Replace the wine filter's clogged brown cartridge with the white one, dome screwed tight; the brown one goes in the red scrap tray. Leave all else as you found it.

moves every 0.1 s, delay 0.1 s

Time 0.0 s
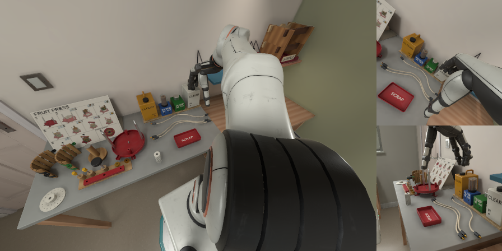C549 R513593387501600500452500588136t521485675i530648677m506649678r482650673l460647646e516529259

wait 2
Ri501500500m501500500r500485502l500497502
Ri503500500m502500500r501441491l502469509
Ri503500500m503500500r502416458l509424494
Rr503430424l510414454
Rr502469435l506446436
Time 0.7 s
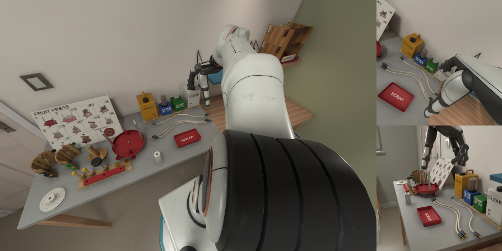C549 R513593387501600500452500588136t521485675i533648677m508649678r484562629l468569638e516529259

Rr501494471l501486452
Ri501500500r501500497l500501478
Rr501500497l501500494
R498500501500501500500r501500497l501500497
R495501503500503500500i500499501r500501495l501501497
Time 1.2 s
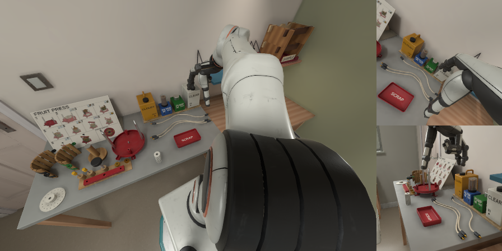C549 R513593387501600500453500588136t521484675i534648677m509649678r486557597l470554587e516529259

R490503508500506500500t500506501i500491501m500494500
R484504513500510500500t500511501i500486501m500488500
R478505517500514500500t500512501i500488500m500488500
R473506520500517500500t500513500i500490499m500488500
R471507522501518500500t500512500i500489500m500488500
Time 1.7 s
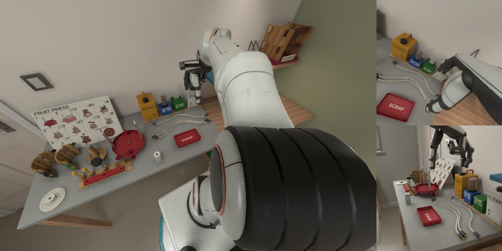C549 R503596395501600499473501596114t522498677i534632678m509635678r486557594l470555584e519529262

R469507523501518500500t500512500i500488500m500488500
R469507523501518500500t500513500i500487500m500488500
R470506523501518500500t500512500i500488500m500488500
R471507522502518500500t500511500i500495500m500488500
R470507523501518500500t500503500i500495500m500495500
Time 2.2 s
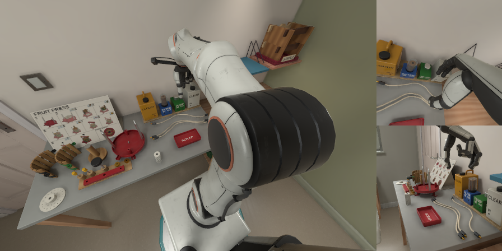C549 R487600408500600499508501600076t521518677i534614678m509615678r486557594l470555584e519528276

R470507523501518500500t500503500m500495500
R471507523501518500500t500503500
R470507522501518500500t500499500m500499500
R470507522500518500500t500508499i500495499m500496499r500500498l500500499
R471508522500518500500t500502500i500499500m500499500r500500499l500500501
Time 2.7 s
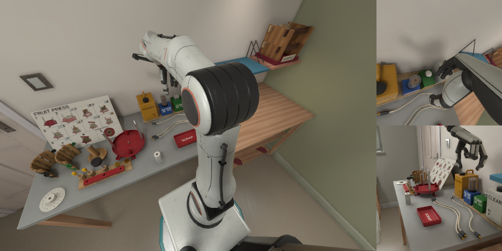C549 R470604420500600500542500591068t522521676i534610678m509611678r486557594l470555584e508531297

R471508523500518500500t500507500i500497500m500496500r500500499l500500499
R472509521500517500500t500498500i500502500m500502500r500500501l500500501
R474510519500515500500t500498500i500502500
R481512515500511500500
R486514511501508500500
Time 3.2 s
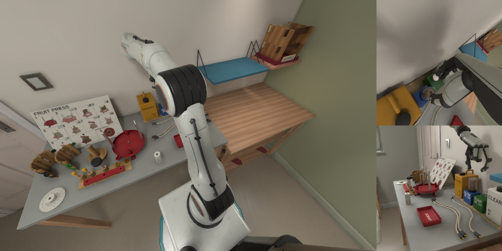C549 R456609432500600499567500574067t521523676i534610678m509611678r486557594l470555585e493542316

R493513505501505500500
R498510501
R501505500500500501500
R501502500
hold
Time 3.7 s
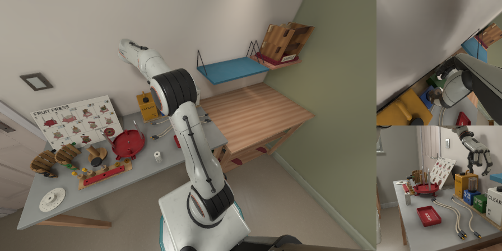C549 R454614433500600500571500571067t521523676i534611678m509611678r486557594l470555585e490545319

R501499499
hold
R502499498
R503500496
R506500493
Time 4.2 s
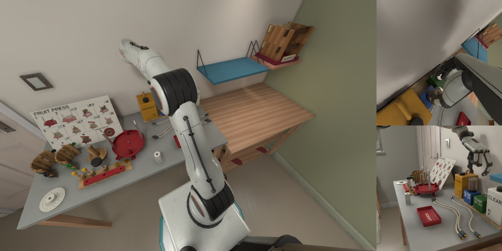C549 R454614433500600500571500571067t521523676i534611678m509611678r486557594l470555585e491544319

R508501489
R509504487
R509509488
R507514491
R505518494t500501500
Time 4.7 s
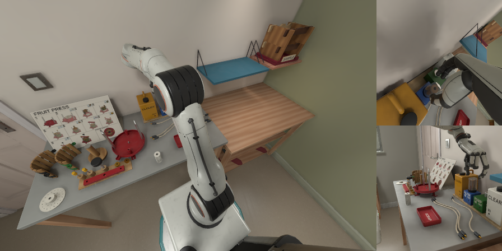C549 R458619427500600500570500571067t521523676i534611678m509611678r486557594l470555585e494540314

R503517497t500505500i500495500m500496500
R502514498
R501510499t500504500m500496500
R500506499t500504500i500496500m500496500
Ri500496500m500496500
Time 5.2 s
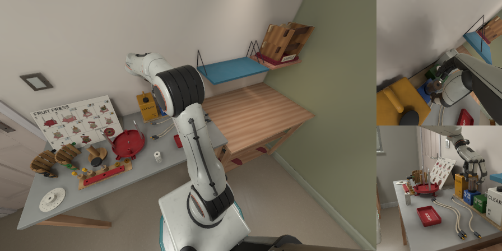C549 R459626426500600500570500571057t522528676i534605678m509606677r486557594l470555585e494541314

Rt500503500i500496500m500496500
R501499500t500503500i500496500m500496500
Rt500504500i500496500m500496500
Rt500499500i500496500m500496500
Ri500496500m500496500
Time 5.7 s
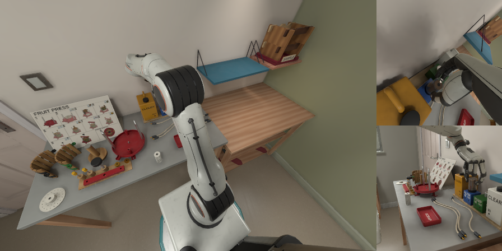C549 R459626426500600500570500571047t522530677i534598678m508599677r486557594l470555585e494541314

Ri500496500m500496500
Ri500496500m500496500
Ri500496500m501496500
Ri500496500m501496500
Ri500501500m500496500
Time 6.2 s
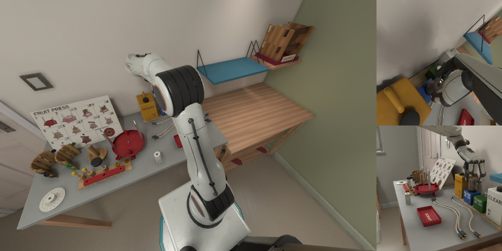C549 R459626427500600500570500571043t522529677i534593678m509593678r486557594l470555585e494541314

Rt500509499i499497499m500498499r500500499l501500499
Rt501524495i498490497m499492496r500500496l501501497
R501499499500499500500t503537490i498483495m499485494l501501496
R501499499500496500500t503538489i498481494m499483493r500500496l501501496
R501499500500488500500t503538489i498480494m499482493r500500496l501501496
R501499500500479500500r500500496
